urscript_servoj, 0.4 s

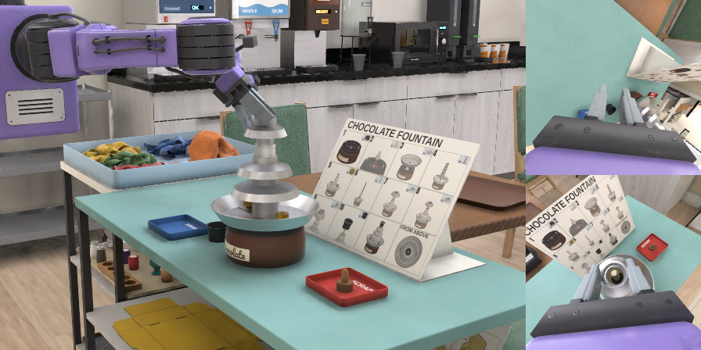R joints 95 59 85 130 -87 -126 -31, 497 -261 313, 57 -42 -71, -60 -80 0, 46. L joints 89 22 81 46 -33 -78 -133, 684 111 229, 9 -53 -84, 15 -83 54, 26. Torso joints 825. Base. Camera -310 -1543 537, 51 83 -23, 85 -53 0
servoj([1.6593, 1.0291, 1.4814, 2.2754, -1.5213, -2.2021, -0.5400]) # right
rq_move(131) # right
servoj([1.5460, 0.3828, 1.4083, 0.8008, -0.5694, -1.3547, -2.3137]) # left
rq_move(185) # left
set_torso([0.825])
set_base([0.000, 0.000, 0.0000])

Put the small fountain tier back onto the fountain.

servoj([1.6482, 1.0291, 1.4726, 2.2765, -1.5434, -2.1903, -0.5385]) # right
rq_move(161) # right
set_base([0.000, 0.000, -0.0004])
